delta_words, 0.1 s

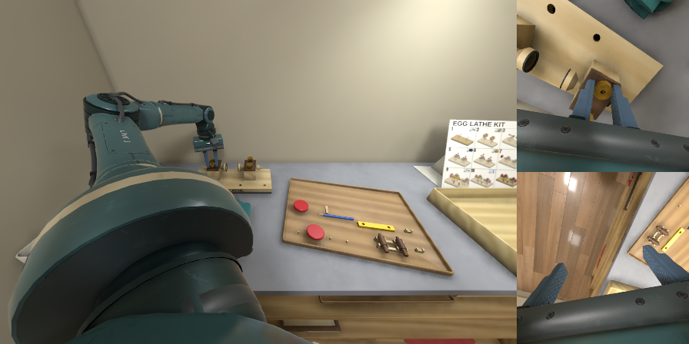R 430 163 75, 0 100 0, -54 0 84, 110. L -198 387 629, 0 100 0, -95 0 -30, 24. Base. Head 57 34. Camera 498, 0 57 83, 100 0 0

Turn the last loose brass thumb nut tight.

L cw 28 close 24 B500500500
